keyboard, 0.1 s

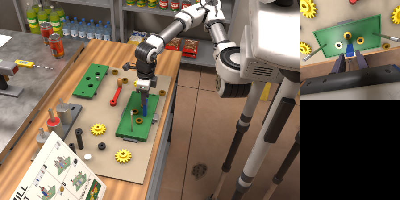R 2 811 880, 0 100 0, 22 0 98, 35. Base. Camera 938, 2 68 73, 100 -3 0

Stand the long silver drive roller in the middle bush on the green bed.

> a15 r9 s5
